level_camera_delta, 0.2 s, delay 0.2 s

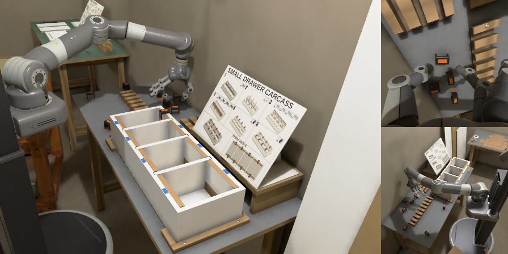R -40 736 1568, -12 99 -2, -98 -12 -15, 53, tips 0 -39 175, 30 125 157, 0 37 178, -30 125 157. Base. Camera 835, 2 50 87, 100 -5 0

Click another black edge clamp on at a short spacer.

R500515500500500500501t500500500i500501500m500499500r500501500 B500500500
